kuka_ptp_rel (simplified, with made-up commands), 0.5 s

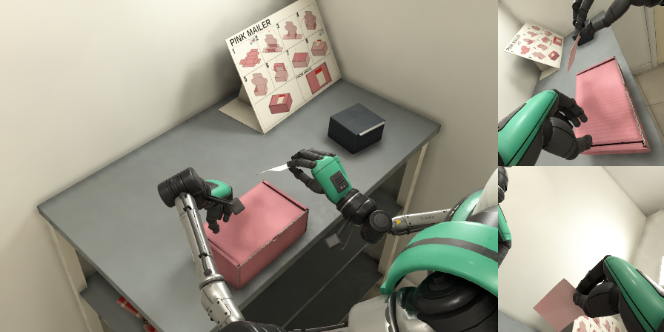R joints 2 28 -48 112 -91 -58 99, 469 -93 212, 94 -10 -34, 34 -3 94, 0, tips 15 43 123, 17 53 125, 4 51 125, -12 46 120, -27 49 109. L joints 46 28 -42 79 74 -73 -45, 526 88 142, -1 -1 -100, -29 96 -1, 21, tips 15 -29 124, 21 -65 125, 4 -65 125, -12 -65 122, -27 -68 110. Torso joints 404. Base. Camera -7 618 983, 48 -57 -67, -76 -65 0

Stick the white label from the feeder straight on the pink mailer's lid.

R: PTP_REL {A1 6.20, A2 -12.64, A3 -6.02, A4 -13.49, A5 -6.15, A6 -1.86, A7 1.68}
R: SET_thumb({thumb_x -1.1, thumb_y -1.0, thumb_z 0.9})
R: SET_index({index_x -0.2, index_y -0.9, index_z -0.2})
L: PTP_REL {A1 0.02, A2 -0.03, A3 -0.05, A4 0.08, A5 -0.08, A6 0.00, A7 0.12}
L: GRIP(21.2)
